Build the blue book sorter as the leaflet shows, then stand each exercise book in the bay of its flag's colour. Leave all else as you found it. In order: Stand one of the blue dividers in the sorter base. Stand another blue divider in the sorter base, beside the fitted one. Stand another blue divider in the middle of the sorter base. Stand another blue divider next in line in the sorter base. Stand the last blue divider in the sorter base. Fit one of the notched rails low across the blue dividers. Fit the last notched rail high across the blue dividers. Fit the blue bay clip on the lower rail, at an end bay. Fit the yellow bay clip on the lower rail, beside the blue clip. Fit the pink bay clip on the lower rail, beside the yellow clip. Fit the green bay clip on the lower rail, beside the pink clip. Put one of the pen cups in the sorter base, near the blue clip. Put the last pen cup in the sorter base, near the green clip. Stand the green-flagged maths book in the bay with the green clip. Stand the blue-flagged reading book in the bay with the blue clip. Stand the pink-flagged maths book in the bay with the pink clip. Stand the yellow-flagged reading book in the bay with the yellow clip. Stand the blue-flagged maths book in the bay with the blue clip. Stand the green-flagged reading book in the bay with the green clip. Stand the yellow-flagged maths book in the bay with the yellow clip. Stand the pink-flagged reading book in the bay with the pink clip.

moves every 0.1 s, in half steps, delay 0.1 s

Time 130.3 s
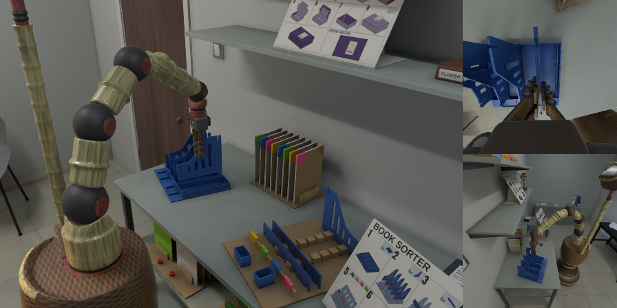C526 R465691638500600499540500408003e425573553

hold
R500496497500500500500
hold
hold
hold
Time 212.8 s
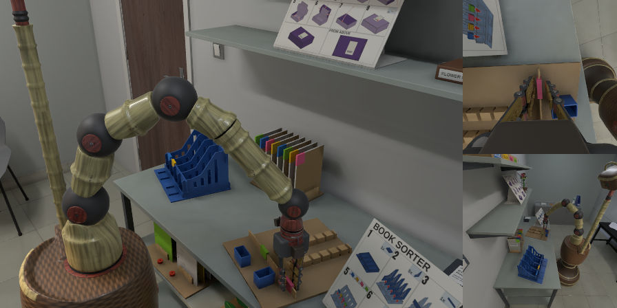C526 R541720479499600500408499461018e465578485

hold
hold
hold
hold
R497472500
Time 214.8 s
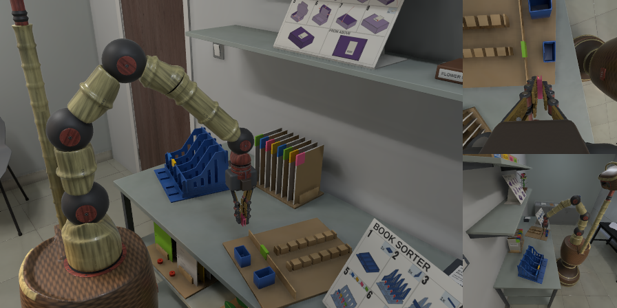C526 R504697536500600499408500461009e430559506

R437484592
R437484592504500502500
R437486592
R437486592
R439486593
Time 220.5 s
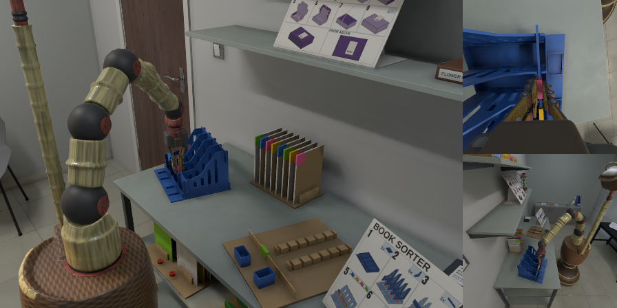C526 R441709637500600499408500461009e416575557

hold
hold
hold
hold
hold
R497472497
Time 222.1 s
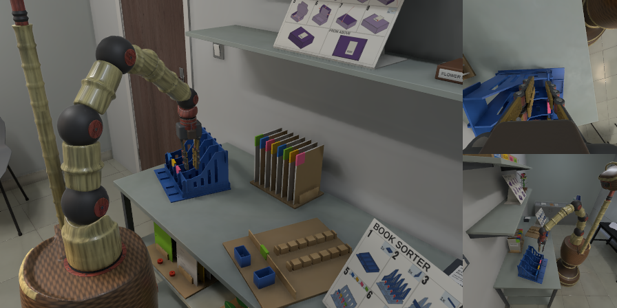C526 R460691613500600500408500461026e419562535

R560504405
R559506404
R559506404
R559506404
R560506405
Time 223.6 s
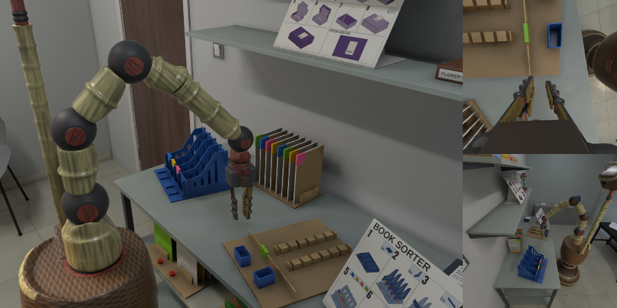C526 R510701537499600500408500461026e438562507

R563520411
R558518418
R544520439
R529522460
R515518481
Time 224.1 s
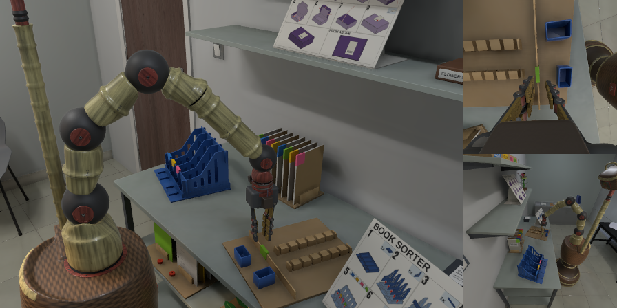C526 R524706518499600501408500461026e447566502

R505512493
hold
hold
hold
hold
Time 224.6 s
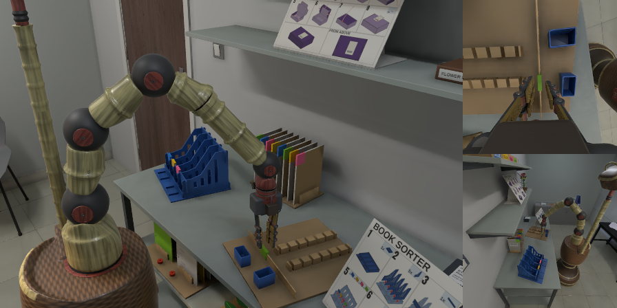C526 R526709515500600500408500461026e450568501

R497498500
R497498503
hold
R499498501
hold
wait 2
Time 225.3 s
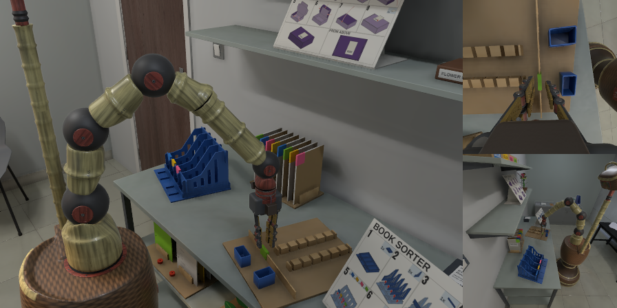C526 R526710516500600500408500461026e450568502

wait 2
R499510499
R499526499501502501500
R499534499
R499534499
R499526499
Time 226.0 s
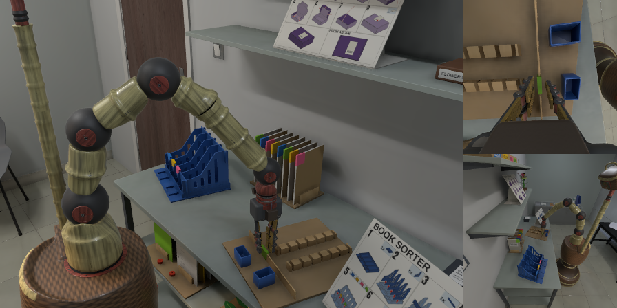C526 R526716515499600500408499462026e453570502

R499520499499500499474
R497510500
R497504500
hold
hold
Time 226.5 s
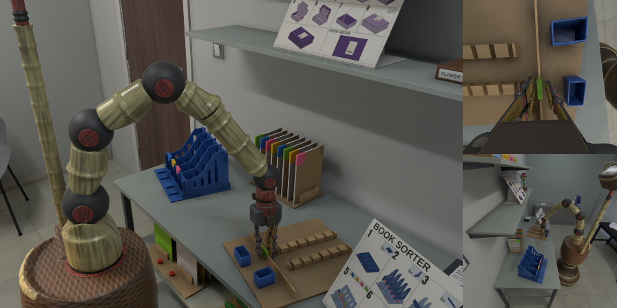C526 R526720515500600500408499461018e456573503

hold
hold
hold
hold
R497472500
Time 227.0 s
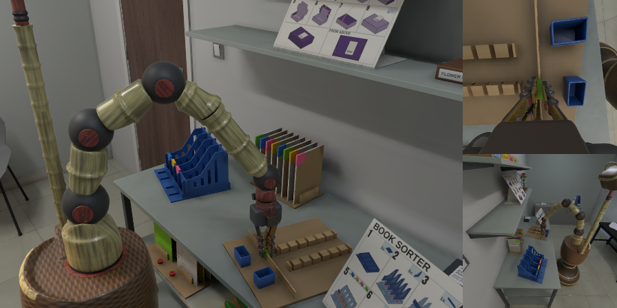C526 R526720515500600500408499461009e456573502

R496446504
R486430523
R475430547501498501500
R455450570
R438476583
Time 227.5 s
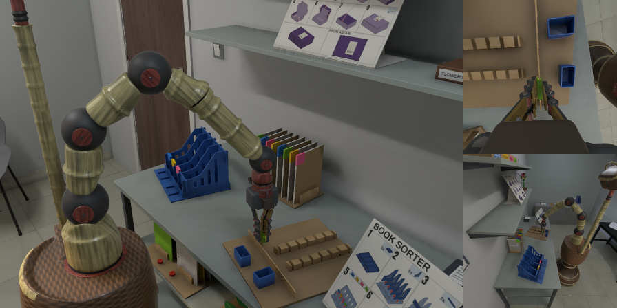C526 R521705524500600500408500461009e445565504

R428488587
R425488587
R426488585
R426488585501498501500
R426488585
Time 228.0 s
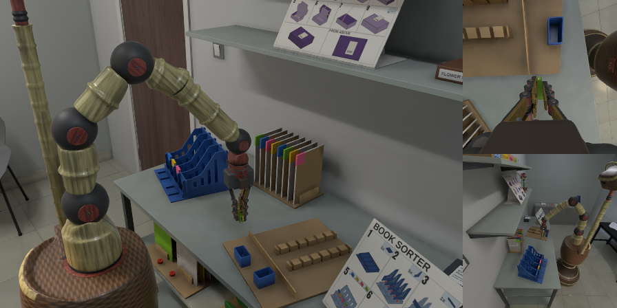C526 R501703548500600499408500460009e434561512

R426488585
R426488585
R429488586
R430486587
R432488589
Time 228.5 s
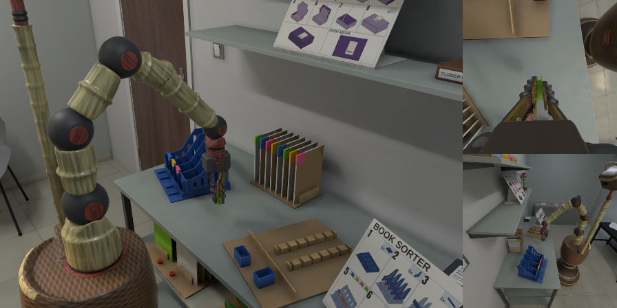C526 R484700569500600499408500460009e426560517

R432488589
R433488590
R433488590
R434488592504500502500
R437488592
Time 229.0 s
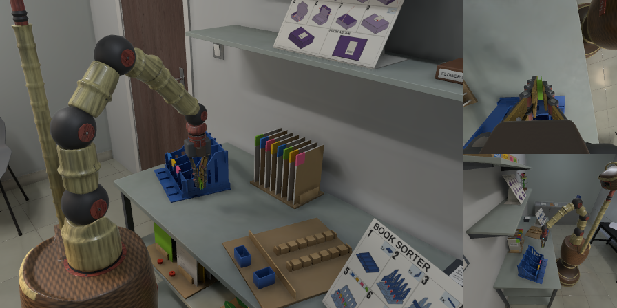C526 R465697596500600499408500460009e420561528

R437488592
R439488590
R442490585501502501500
R456500564
R471512540
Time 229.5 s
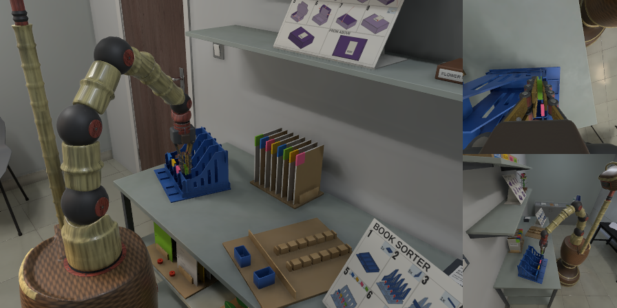C526 R451695617500600499408500461009e417563538

R486514518
R496510504
R499504499
hold
R499498499
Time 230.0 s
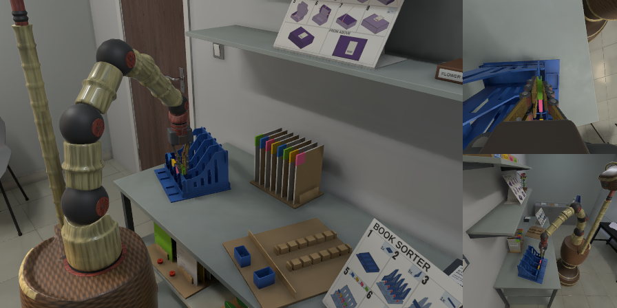C526 R448699621500600500408500461009e417566542

hold
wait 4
R500496494
hold
hold
hold
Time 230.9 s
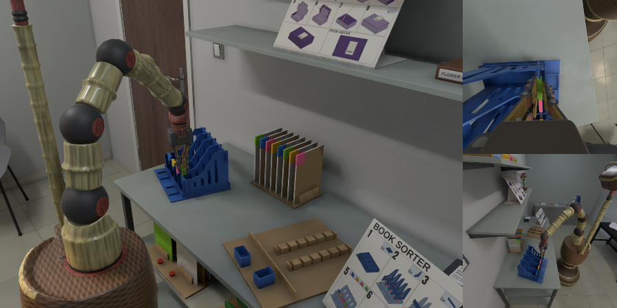C526 R448699621500600500408500461009e417566542

R499496499
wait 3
R499504499
R500512500
R499518499
R500518497
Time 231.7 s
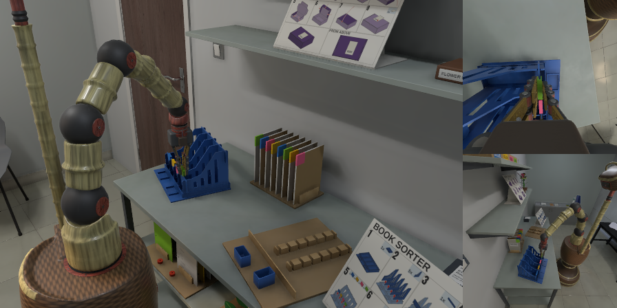C526 R448701621500600500408500461009e417567543

R499520496
R499524499
R497528497
R497532497
R499526496
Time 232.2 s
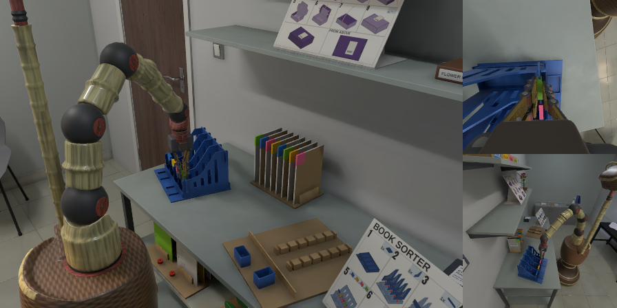C526 R448707621500600500408500461009e418569546

hold
hold
hold
R499514496
R499520496
R497518494
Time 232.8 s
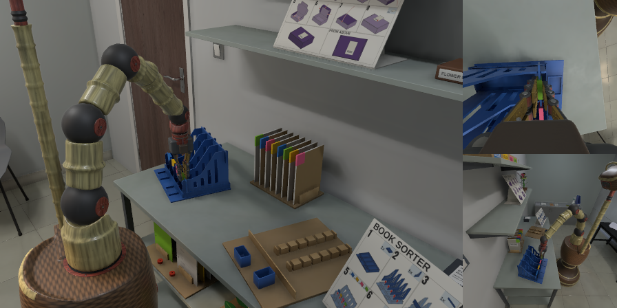C526 R448709621500600500408500461009e419570547

R497514494
R497506494
R497496494501498501517
R497494494
R497492494500500500500
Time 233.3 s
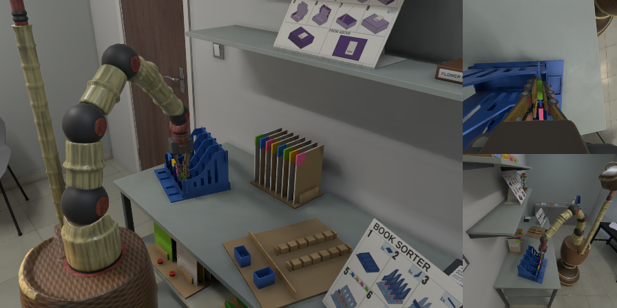C526 R448709621500600500408500460009e419570547

hold
R499494496
hold
hold
hold
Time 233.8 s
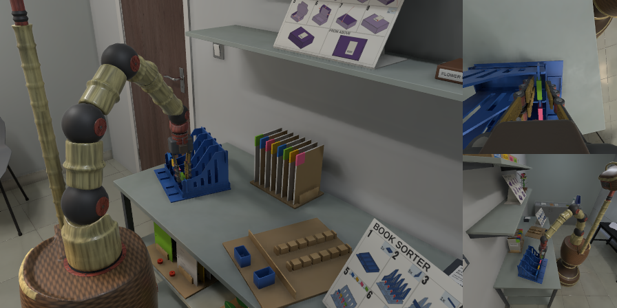C526 R448709621500600500408500460026e418570547

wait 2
R500470497
R500444494500500500539
R507418483
R516412464
R533430438
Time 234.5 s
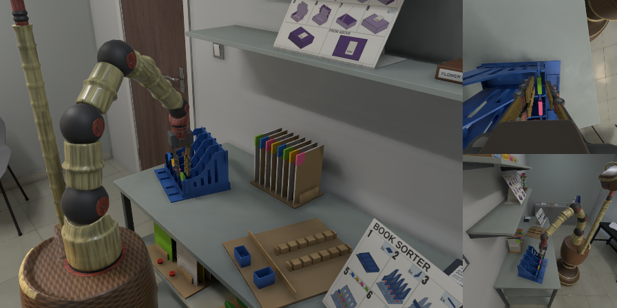C526 R449696619500600500408500460026e416563538

R547464412500498500500
R553488401
R556496398
R555500397
R555502397
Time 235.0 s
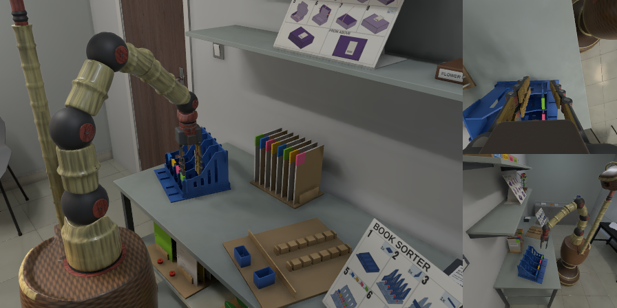C526 R461689598499600501409500459052e416558524

R555502397
R555502397
R555502397497502500500
R555502397
R555504397497502497500
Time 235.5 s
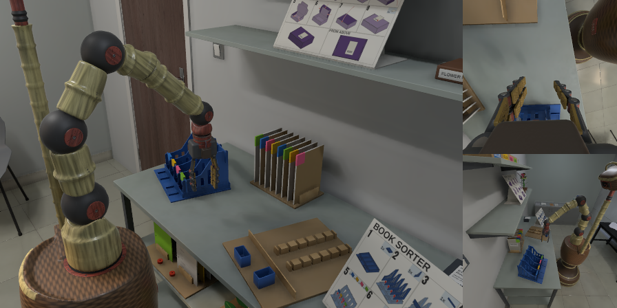C526 R477690569498600501408499460065e418555510

R555504397
R555504397
R556504395
R556506395
R556508395
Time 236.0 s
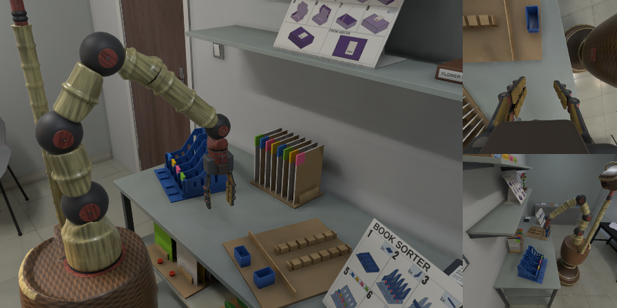C526 R490692544499600501408500461065e420555504

R556512398
R556514398
R556518398496498498500
R558520400496496498500
R556524401499494499500
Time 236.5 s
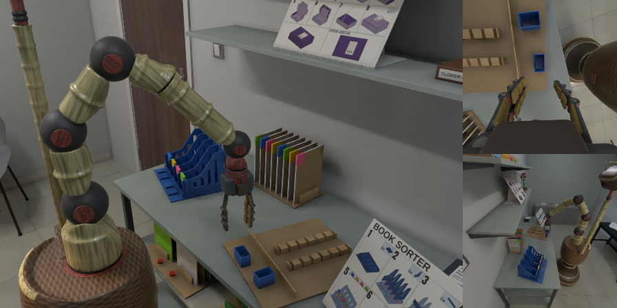C526 R506696515499600501408499460065e431558498

R556526401
R555526402497496497500
R550526409496496498500
R539526430497496500500
R525524453
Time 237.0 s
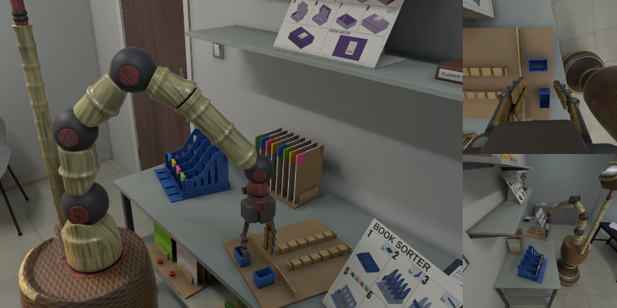C526 R520702493499600501410500456065e442562492

R513520475
R503512492
R497506500
hold
hold
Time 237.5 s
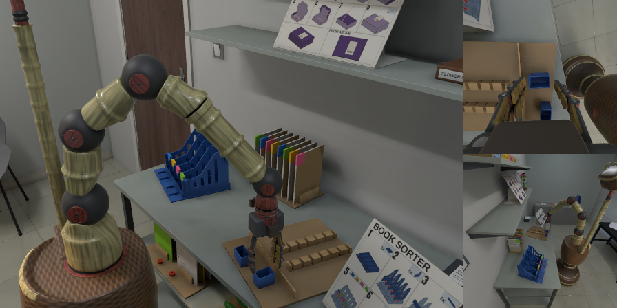C526 R523707486499600500410499456065e447566489

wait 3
R497498503
R496498504
hold
R499496501
hold
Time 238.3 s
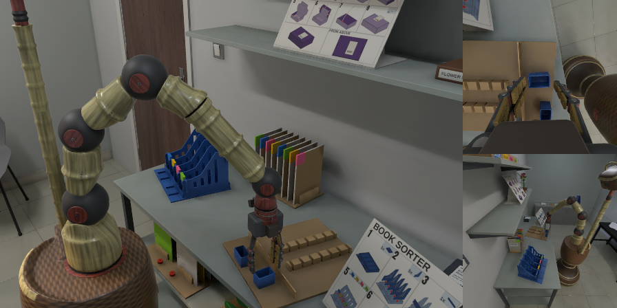C526 R523708486499600500410499456065e447566489

hold
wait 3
R497512503
R497528503499500499500
R497540503
R499538501
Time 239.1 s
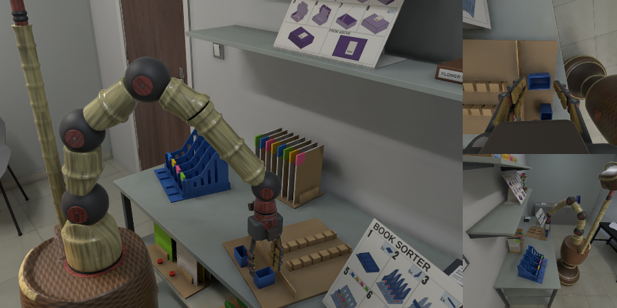C526 R523713487499600500410499456065e450568489

R497532500
R497524500501500499487
R499512501
hold
R499498501
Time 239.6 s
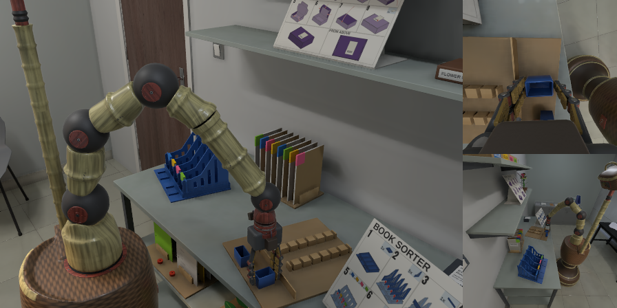C526 R523719487500600500410500456061e454571489

R497498500
hold
hold
R497498500500500500494
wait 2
R497474500
R496448504
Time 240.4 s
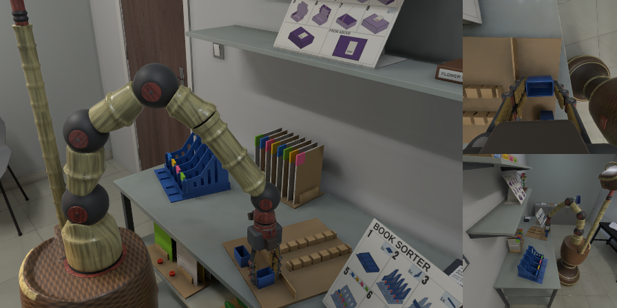C526 R523719487500600500410500456057e454571489

R488420514
R476410527
R463416549503498500500
R448436568
R439462579506498500500
